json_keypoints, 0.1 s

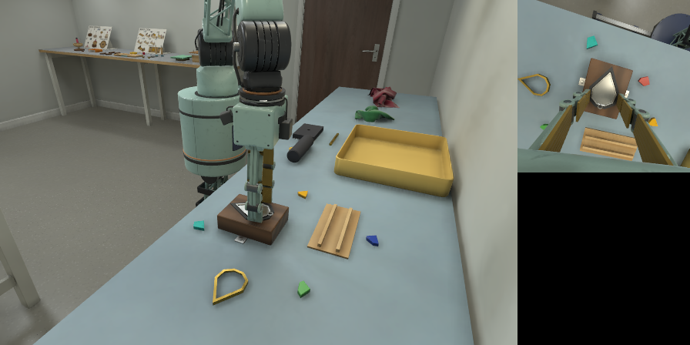R 505 -579 68, 0 2 -100, -14 99 2, 70. Camera 759 -1137 462, -38 81 -46, 90 43 2
{"arm": {"points": [505.8, -582.1, 188.2, 511.7, -623.8, 67.2, 498.9, -534.9, 69.3]}}

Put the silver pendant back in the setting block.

{"arm": {"points": [499.7, -584.8, 203.6, 505.7, -626.4, 82.5, 492.8, -537.5, 84.7]}}
